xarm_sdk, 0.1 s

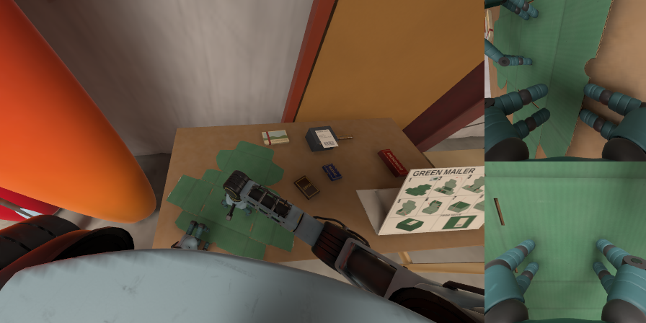R 327 68 16, 0 0 -100, 18 98 0, 81, tips 19 -48 131, 19 49 131, -19 49 131, -19 -48 131. L 195 172 20, 63 -30 -72, -76 -6 -64, 40, tips 19 29 113, 19 -28 112, -19 -28 112, -19 27 111. Base. Head 10 57. Camera 114 14 702, 54 9 -84, 17 -98 0
right.set_servo_cartesian([326.8, 68.0, 16.0, 180.0, 0.1, 169.9])
right.set_gripper_position(620)
right.move_thumb(18.6, -48.3, 130.6)
right.move_index(18.6, 49.4, 130.7)
right.move_middle(-18.6, 49.3, 130.8)
right.move_ring(-18.6, -48.4, 130.7)
left.set_servo_cartesian([195.1, 172.0, 20.4, -138.2, -15.8, -99.0])
left.set_gripper_position(307)
left.move_thumb(18.6, 29.0, 113.1)
left.move_index(18.6, -27.6, 111.8)
left.move_middle(-18.6, -27.6, 111.8)
left.move_ring(-18.6, 26.6, 111.1)
base.move(0.0, 0.0, 0.0)
head.move(10.0, 57.0)

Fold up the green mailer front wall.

right.set_servo_cartesian([327.5, 64.9, 4.4, 180.2, -0.2, 170.4])
right.set_gripper_position(592)
right.move_thumb(18.2, -47.0, 130.9)
right.move_index(18.6, 47.3, 131.4)
right.move_middle(-18.6, 47.0, 131.3)
right.move_ring(-18.6, -47.2, 131.7)
left.set_servo_cartesian([196.2, 169.1, 20.4, -138.1, -15.9, -110.5])
left.set_gripper_position(296)
left.move_thumb(18.6, 27.3, 111.4)
left.move_index(18.6, -27.4, 111.2)
left.move_middle(-18.6, -27.4, 111.1)
left.move_ring(-18.6, 27.9, 111.3)
base.move(-0.2, 0.1, 0.0)
